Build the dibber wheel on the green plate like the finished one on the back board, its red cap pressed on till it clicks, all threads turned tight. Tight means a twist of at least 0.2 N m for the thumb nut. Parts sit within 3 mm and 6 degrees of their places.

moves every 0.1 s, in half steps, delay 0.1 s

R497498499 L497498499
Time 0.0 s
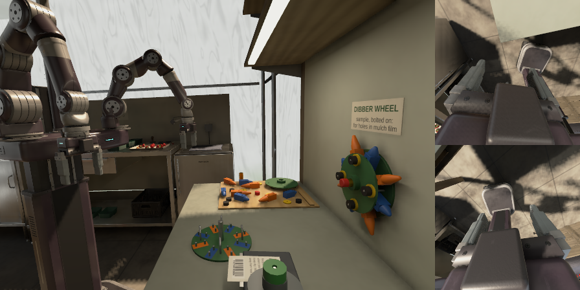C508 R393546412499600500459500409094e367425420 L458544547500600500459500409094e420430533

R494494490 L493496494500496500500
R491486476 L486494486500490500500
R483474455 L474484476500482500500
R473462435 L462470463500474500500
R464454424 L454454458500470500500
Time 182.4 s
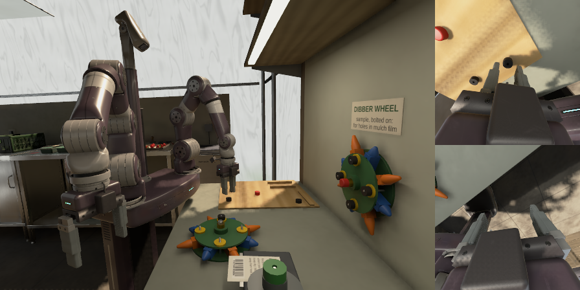C508 R436568353500600500458500409094e423470409 L509589483501600500421500438035e480470496

L500502502
L500514500
L500524500
L500530500
L500532500
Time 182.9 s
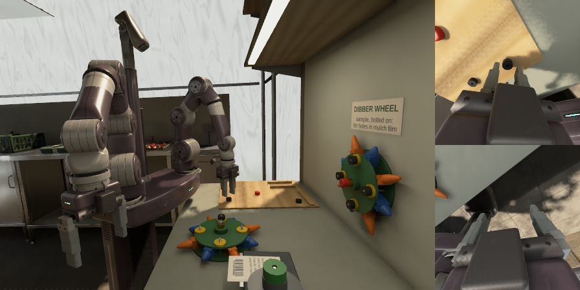C508 R436568353500600500458500409094e423470409 L509592484500600500421501438035e483471494

L500524500
L500514502
hold
hold
L500500500500500500465
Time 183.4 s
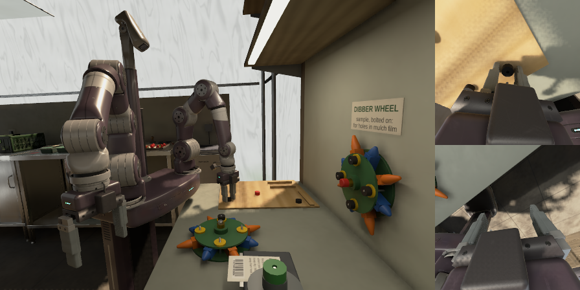C508 R436568353500600500458500409094e423470409 L509598484501600500421501438035e489475492

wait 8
L498500500
hold
L500500500
hold
L500498500
L500482498
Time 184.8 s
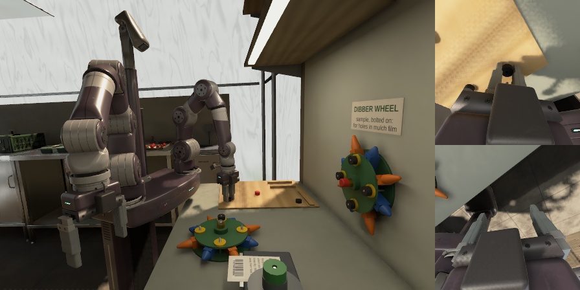C508 R436568353500600500458500409094e423470409 L509598483500600500421501438024e489475492

L498464492500496500500
L487448468500480500500
L476440441500460500500
L472448419498438502500
L470460409498420502500
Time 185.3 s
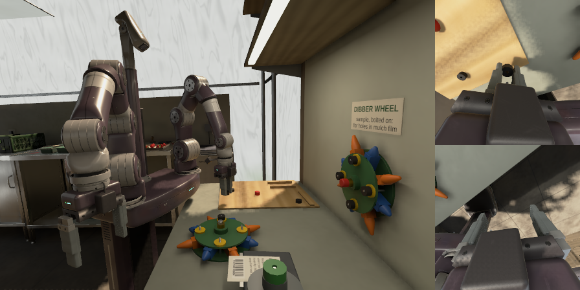C508 R436567354500600500458500409094e423470409 L506586474502600501437502422024e478469493

L470472411498412502500
L472480419496410502500
L474486423496408500500
L474490427498410500500
L474492427498410500500
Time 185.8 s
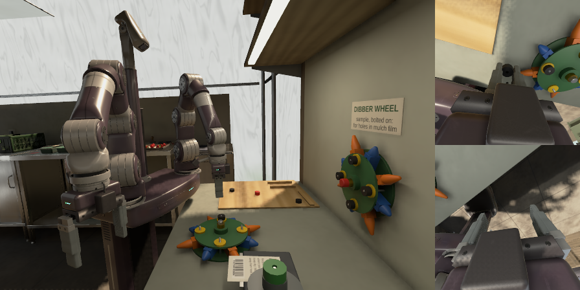C508 R436568353500600500458500409094e423470409 L498580451501600501515501401024e473468487

L474492427498410500500
L474496427498410500500
L474498423496410500500
L472500417496408500500
L470504413498410500500
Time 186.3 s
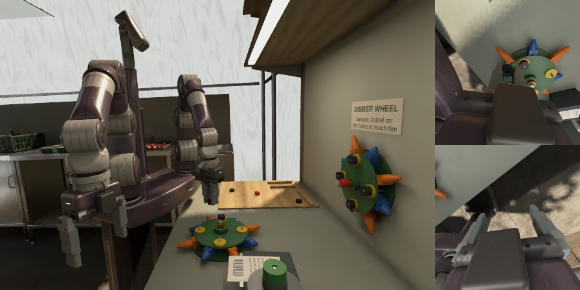C508 R436568353500600500458500409094e423470409 L491578430501600501585499447024e472471476

L468510409498422500500
L470518413498438500500
L478524441498462500500
L489526470
L496516490
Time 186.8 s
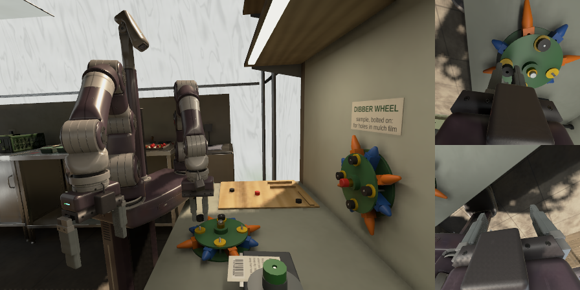C508 R436568353500600500458500409094e423470409 L484582410501600501600499500024e471479460

hold
L500500502
hold
hold
L500502502
L500506502
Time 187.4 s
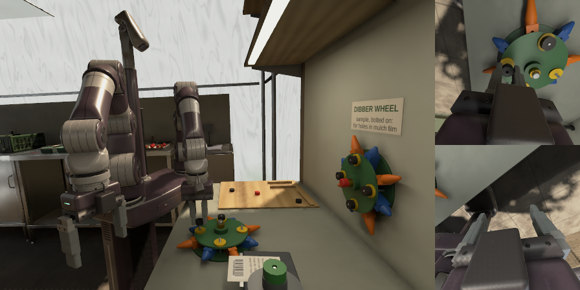C508 R436568353500600500458500409094e423470409 L484584409501600500600499500024e471480458

L500510502
L500512502
L500512502
L500510502
L500508502
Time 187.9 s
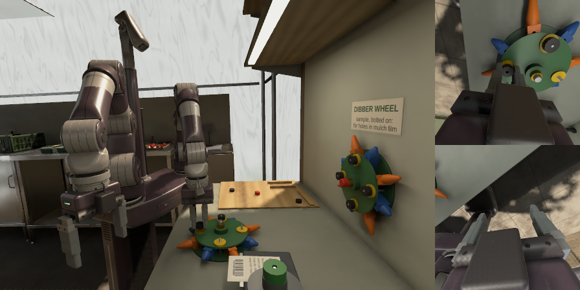C508 R436568353500600500458500409094e423470409 L484587409501600500600499500024e471482457

L500506502
hold
L500502502500508500500
L500502502500548500500
L500502502500594500500
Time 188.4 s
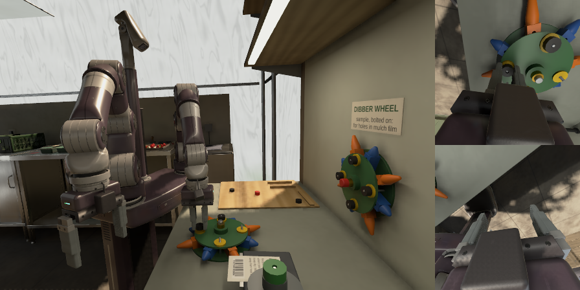C508 R436568353500600500458500409094e423470409 L484588409501600500600499493024e472482456

L500502502500614502500
L500502502500616502500
L500502502500616500500
L500502502500618500500
L500502502500618502500
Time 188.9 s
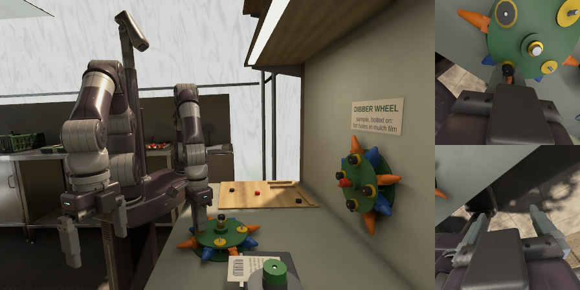C508 R436568353500600500458500409094e423470409 L484588409501600500542500409024e471482456

L500502502500618502500
L502502502500618500500
L502502502500618500500
L500502502500616500500
L500502502500616500500
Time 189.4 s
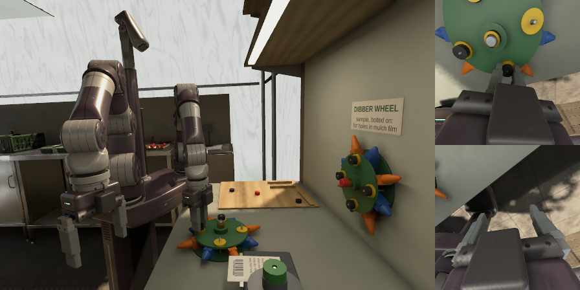C508 R436568353500600500458500409094e423470409 L484588409500600500437500423023e472482456

L500502502500618500500
L500502502500618500500
L500502502502616500500
L500502502500618500500
L500502502500618500500
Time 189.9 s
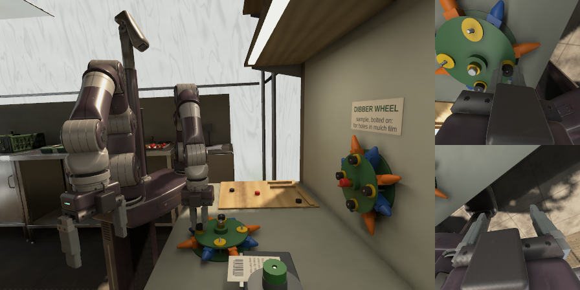C508 R436568353500600500458500409094e423470409 L484588409500600500402500522023e472482456

L500500502500618500500
L500500502500618500500
L500500502500618500500
L500500502500616500500
L500500502500616500500
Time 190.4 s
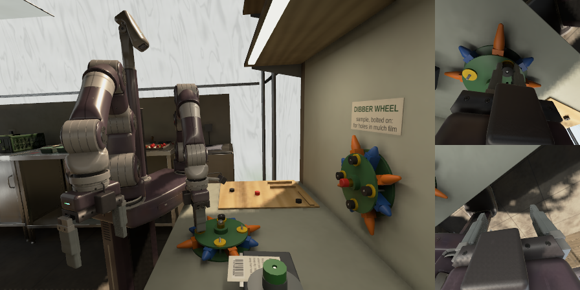C508 R436568353500600500458500409094e423471409 L484588409500600500478500597023e472482457

L500500502500616500500
L500500502500616500500
L500500502500616500500
L500500502500608500500
L500500502500574500500
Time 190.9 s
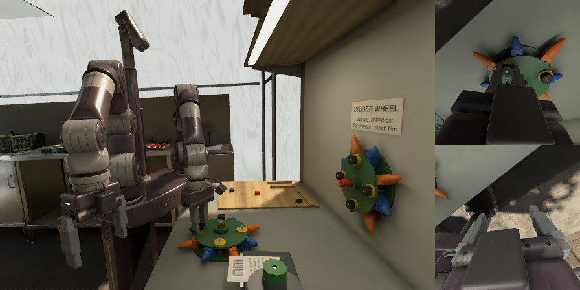C508 R436568353500600500458500409094e423470409 L484588409501600500577500564023e471482457

L500500502500534500500
hold
hold
L500500502500450500510
L500500502500402500509
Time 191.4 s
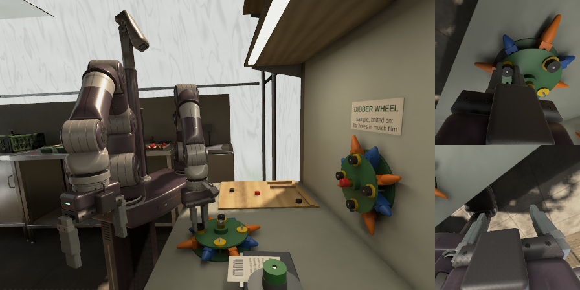C508 R436568353500600500458500409094e423470409 L484588409500600499588500548024e471482457

L500500502500384500500
L500498502500382500500
L500498502500384500500
L500498502500384500500
L500500502500384500500
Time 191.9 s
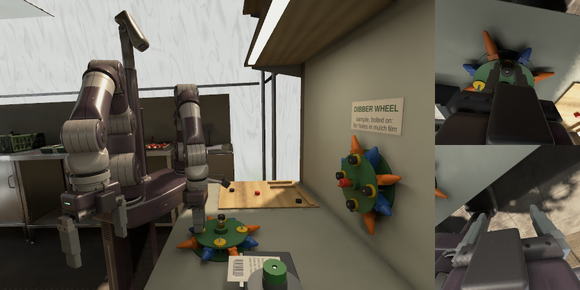C508 R436568353500600500458500409094e423470409 L484589409500600500497500600032e472483457

L500500502500384500500
L500498502500384500500
L500498500500384500500
L500498502500384500500
L500500502500384500500
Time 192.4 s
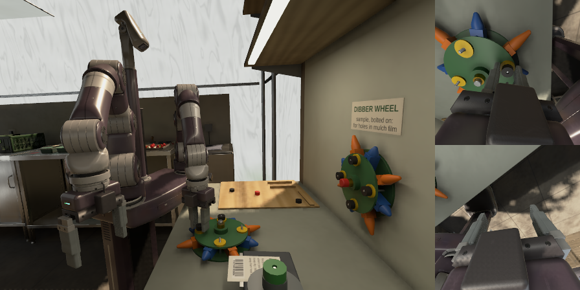C508 R436568353500600500458500409094e423470409 L484589409500600500414500551032e472483457

L500500502500384500500
L500498502500384500500
L500498502500384500500
L500498502500384500500
L500498502500384500500
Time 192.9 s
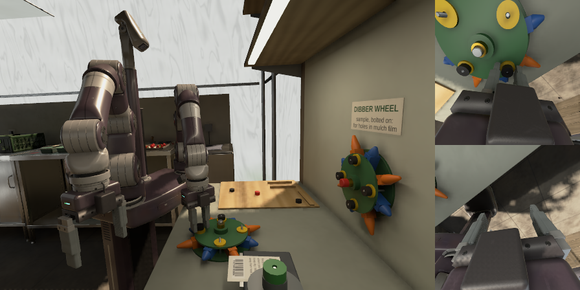C508 R436568353500600500458500409094e423470409 L484589409500600500422500437032e472483457

L498498502500384500500
L498500502500384500500
L500500502500384500500
L500498502500384498500
L500498502500384498500
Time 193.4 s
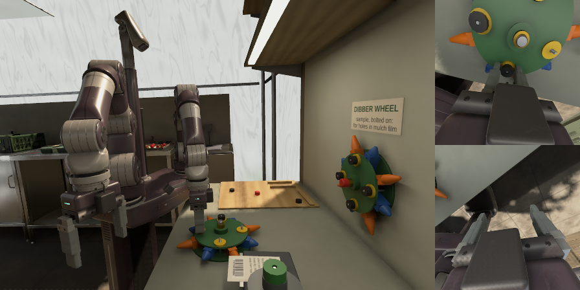C508 R436568353500600500458500409094e423470409 L484589409500600500522500403032e472483456

L500498502498384500500
L500498502498388500500
L500498502500416500500
L500500502500448500468
L500500502500474500500
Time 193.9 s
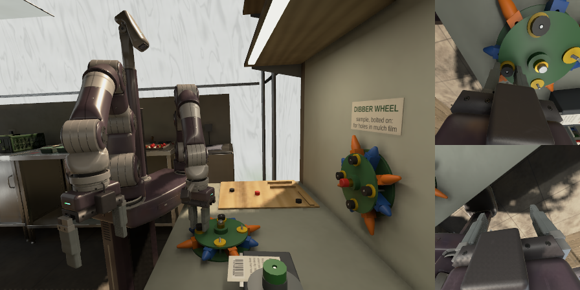C508 R436568353500600500458500409094e423470409 L484589409500600500592500461032e472483457

hold
hold
L500498502500508500500
L500498502500550500500
Re500502500 L500498502500594500500e500494494
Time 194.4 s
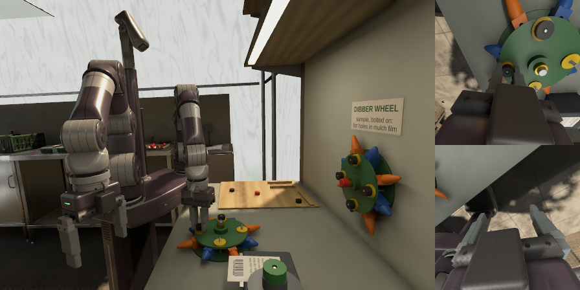C508 R436568353500600500458500409094e423470409 L484589409500600500592500460023e472483457

L500498502500612500500
L500498502500616500500
L500498502500616500500
L500498502500616500500
L500498502500616502500
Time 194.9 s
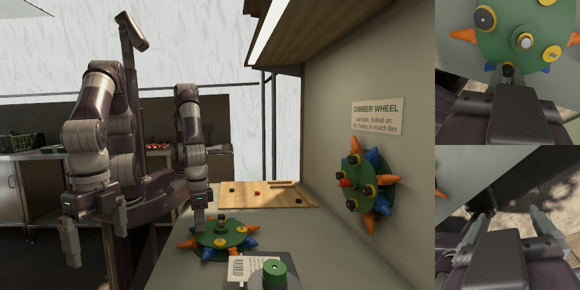C508 R436568353500600500458500409094e423471409 L484589409501600500509500400023e472482456

L500498502502616500500
L500498502500616500500
L500498502500616500500
L500498502500616500500
L500498502500616500500
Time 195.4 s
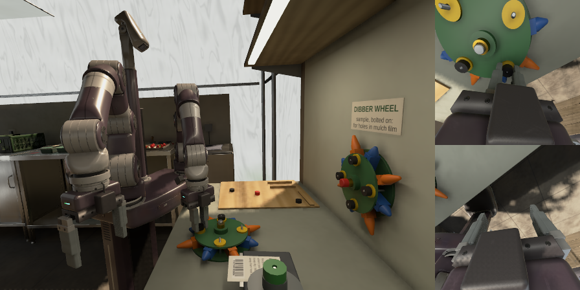C508 R436568353500600500458500409094e423471409 L484589409500600500415500448023e472482456

L500498502500616500500
L500498502502616500500
L500498502500616500500
L500498502500616500500
L500498502500616500500
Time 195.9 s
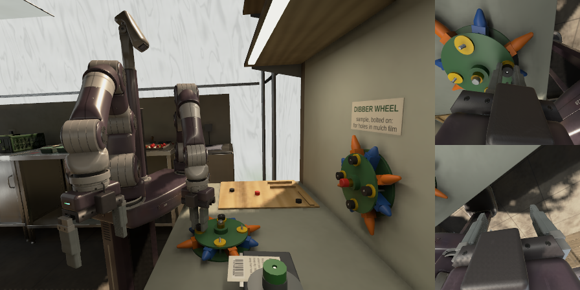C508 R436568353500600500458500409094e423471409 L484589409500600500415500553023e472482456

L500498502500616500500
L500498502500616500500
L500498502500616500500
L500498502500616500500
L500498502500616500500
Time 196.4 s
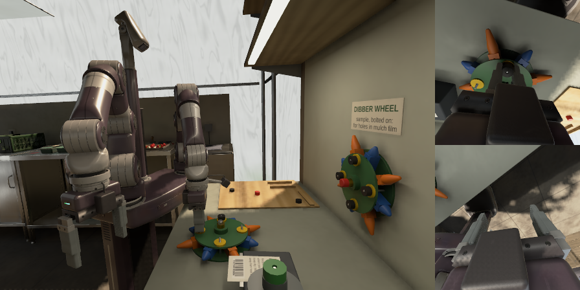C508 R436568353500600500458500409094e423471409 L484589409500600500511500599023e472482456

L500498502500616500500
L500498502500612500500
L500498502500584500500
L500496502500552500500
L500496502500526500500
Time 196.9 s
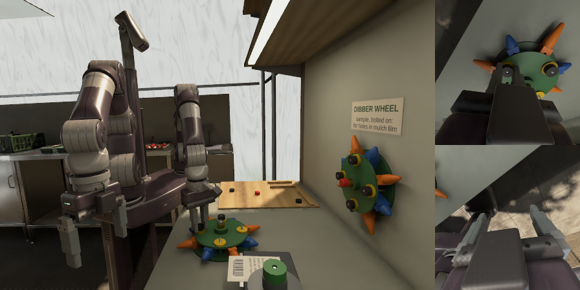C508 R436568353500600500458500409094e423471409 L484589409500600500586500550023e472483456

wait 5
L500494502
hold
hold
L500492502500452500510
L500492502500402500509
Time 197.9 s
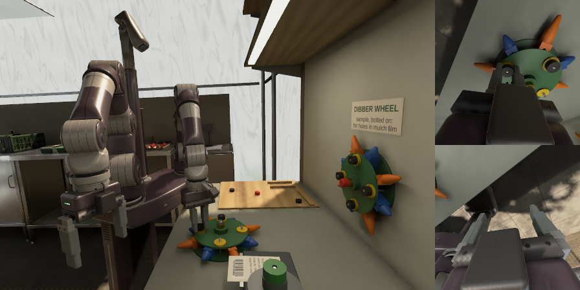C508 R436568353500600500458500409094e423471409 L484589409501600500587499549025e471483456

L500496504500384500500
L500500504500382500500
L500500502500384500500
L500500502500384500500
L500500502500384500500
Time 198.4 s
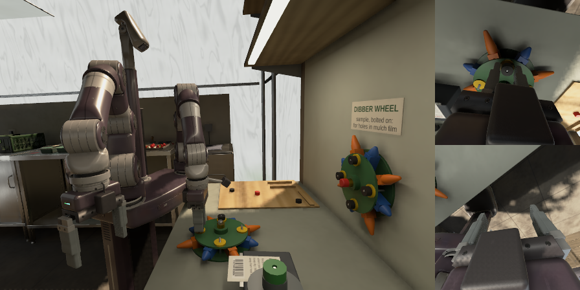C508 R436568353500600500458500409094e423471409 L484588409500600500497500600032e472482457

L500498502500386500500
L498498502500384500500
L498498502500384498500
L500500502500384498500
L500500502500384500500
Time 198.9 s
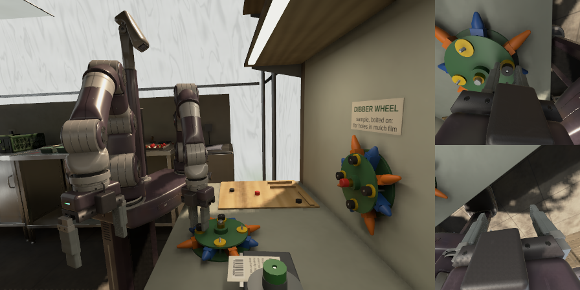C508 R436568353500600500458500409094e423471409 L484588409501600500409501542032e471482457

L500498504500384500500
L500498504500384500500
L500498502498384500500
L500498502498384500500
L500498502500384500500
